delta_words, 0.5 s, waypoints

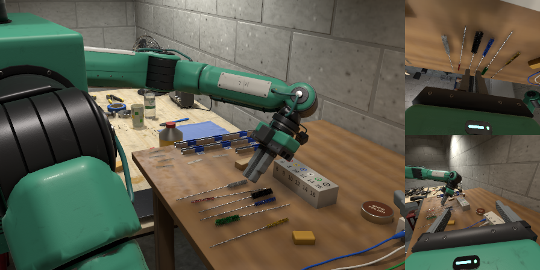R 343 273 459, 3 7 100, 99 -13 -2, 110. L 120 418 787, -54 79 -28, 45 -1 -89, 14. Camera 488, 1 38 93, 100 -1 0

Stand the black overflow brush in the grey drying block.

R right 0 tipaway 0 L left 17 down 53 near 3 tipaway 1 cw 1
